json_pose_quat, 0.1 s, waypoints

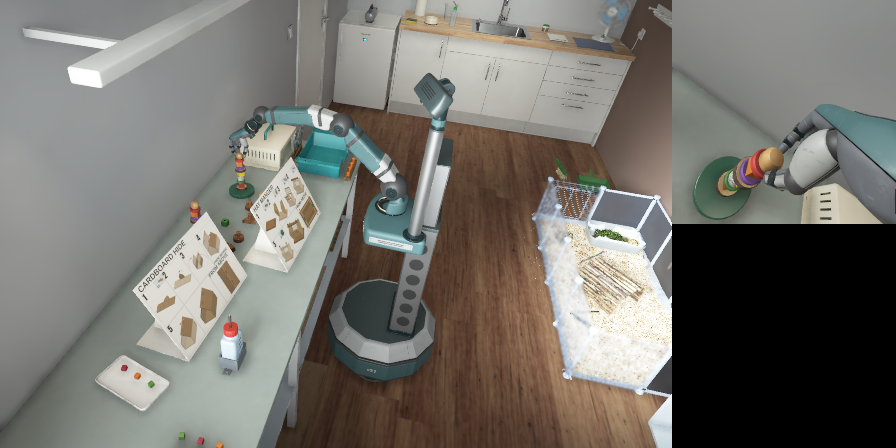R 781 -43 985, 0 0 -100, 100 -9 0, 18, tips 14 21 124, 15 64 125, 6 44 70. Base. Camera -22 1747 2074, 14 -79 -60, -97 -23 8
{"arm": {"position": [0.781, -0.043, 0.985], "rotation": [0.003, -0.737, -0.676, 0.000], "gripper": 0.018, "thumb": [0.014, 0.021, 0.124], "index": [0.015, 0.064, 0.125], "middle": [0.006, 0.044, 0.070]}, "base": [0.000, 0.000, 0.000]}

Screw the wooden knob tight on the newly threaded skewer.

{"arm": {"position": [0.781, -0.042, 0.985], "rotation": [0.002, -0.741, -0.671, -0.002], "gripper": 0.016, "thumb": [0.000, 0.024, 0.124], "index": [0.030, 0.063, 0.125], "middle": [0.006, 0.044, 0.069]}, "base": [0.001, 0.000, 0.000]}
